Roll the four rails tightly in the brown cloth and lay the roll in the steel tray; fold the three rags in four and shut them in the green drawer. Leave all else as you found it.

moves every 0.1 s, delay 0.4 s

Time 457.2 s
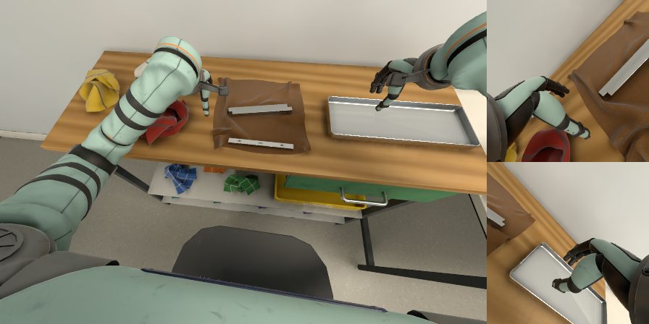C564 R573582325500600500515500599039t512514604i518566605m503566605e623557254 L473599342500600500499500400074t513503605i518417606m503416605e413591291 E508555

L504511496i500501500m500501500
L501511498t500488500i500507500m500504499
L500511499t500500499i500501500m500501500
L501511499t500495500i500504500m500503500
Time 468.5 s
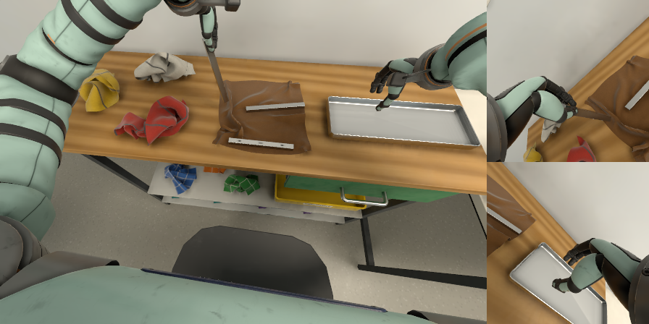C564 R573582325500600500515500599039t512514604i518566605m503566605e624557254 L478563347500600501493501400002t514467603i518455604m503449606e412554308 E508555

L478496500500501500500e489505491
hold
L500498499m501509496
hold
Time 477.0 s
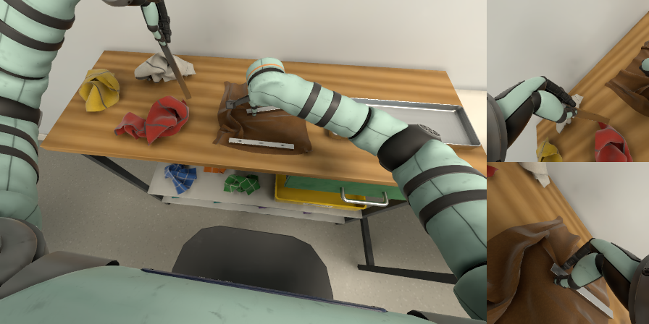C564 R504611346500600500493500600008t512519605i514543605m506537560e572576288 L456561349500600500487500401002t512467604i517455604m503449605e397558298 E508555

Rm500500497
R502496499
R502491499m500500498
R502487498m500500498
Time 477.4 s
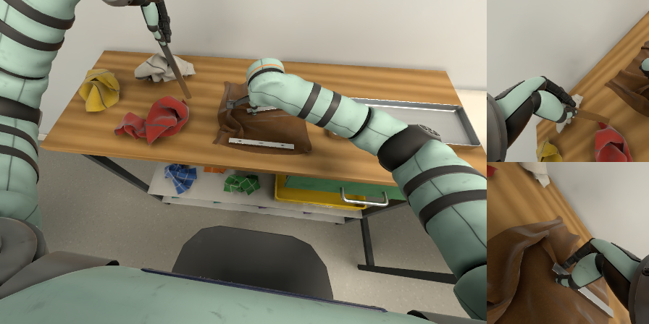C564 R504611346500600500493500600007t511522605i514545606m505537557e572576288 L456561349500600500487500401002t512467604i517455604m503449605e397558298 E508555

R503485498m500501498
R503484499
R502485499
R503485499
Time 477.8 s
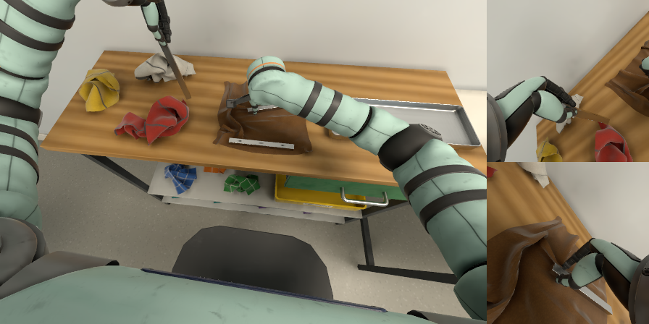C564 R504610346500600500493500600006t511522605i514544606m505537555e572576288 L456561349500600500487500401002t512467604i517455604m503449605e397558298 E508555

R505484499
R507483499
R507483499
R507483499
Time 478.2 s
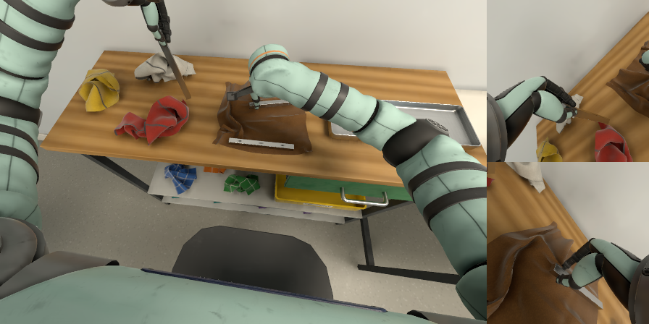C564 R505604346500600500493500600006t510522605i514544606m506538553e573573289 L456561349500600500487500401002t512467604i517455604m503449605e397558298 E508555

R507482499
R506486499
R503492498
hold
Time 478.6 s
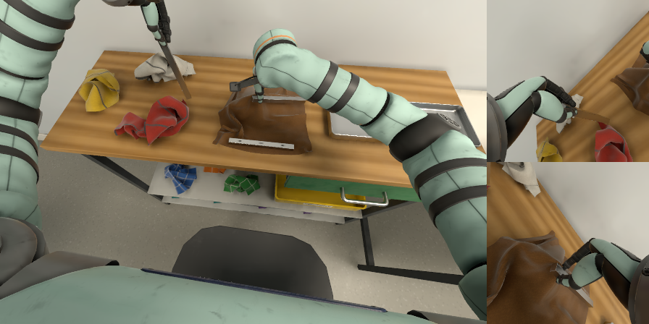C564 R507598346500600500493500600006t510522605i514544606m505538553e575570289 L456561349500600500487500401002t512467604i517455604m503449605e397558298 E508555

hold
hold
hold
Lt499490496
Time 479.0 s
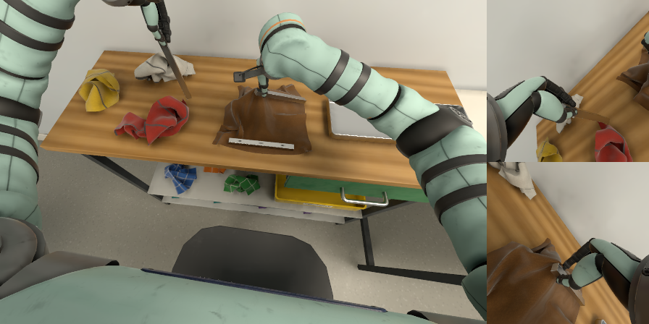C564 R509593346500600500493500600006t510522605i514544606m505538553e576568290 L456561349500600500487500401002t512467604i517455604m503449605e397558298 E508555

R501498499
hold
R501498499
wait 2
R498504498
